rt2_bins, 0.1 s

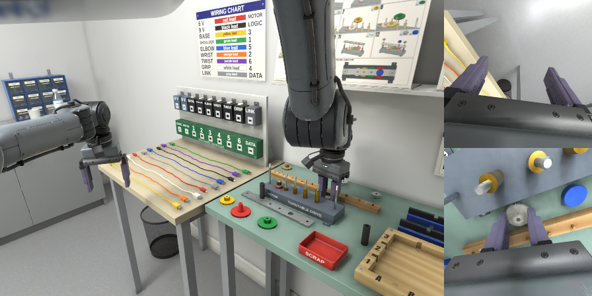R 397 -545 803, 0 0 -100, 92 38 0, 32. L 481 108 896, 0 0 -100, 0 100 0, 94. Base. Camera -295 -109 1261, 93 -15 -35, -18 -98 -5

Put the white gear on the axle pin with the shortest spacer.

0 128 128 128 128 128 128 255 128 128 128 128 128 128 0 128 128 128
